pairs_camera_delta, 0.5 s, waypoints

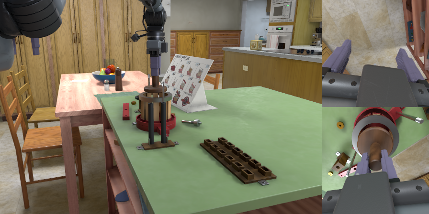R -20 -137 1093, 0 97 26, -21 25 -94, 25. L -545 -221 1113, 0 96 27, 98 5 -19, 94. Base. Camera 380, 0 -96 -27

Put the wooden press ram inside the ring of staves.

R: position x=+0 y=+55 z=+13 rotation rx=+0.0 ry=+0.1 rz=-0.4 grip=-25 | L: position x=+0 y=+0 z=+0 | base forward=+0 left=+0 turn_left=+0.0
